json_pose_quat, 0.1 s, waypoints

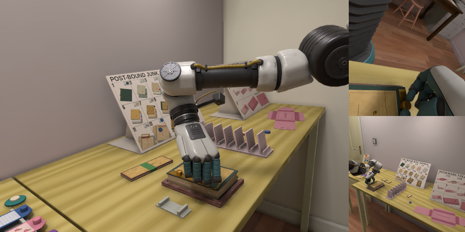R 485 -337 813, 0 0 -100, -24 97 0, 5, tips 18 32 106, 18 61 108, 6 43 74, -10 40 66, -22 39 60. Base. Camera 587 124 1092, -9 -96 -25, -99 10 -5
{"arm": {"position": [0.485, -0.337, 0.813], "rotation": [0.001, 0.119, -0.993, 0.001], "gripper": 0.005, "thumb": [0.018, 0.032, 0.106], "index": [0.018, 0.061, 0.108], "middle": [0.006, 0.043, 0.074], "ring": [-0.010, 0.040, 0.066], "little": [-0.022, 0.039, 0.060]}, "base": [0.000, 0.000, 0.000]}

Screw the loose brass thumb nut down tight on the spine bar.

{"arm": {"rotation": [0.002, 0.027, -1.000, 0.000], "gripper": 0.006, "thumb": [0.018, 0.030, 0.106], "index": [0.018, 0.058, 0.107], "middle": [0.006, 0.044, 0.074]}}
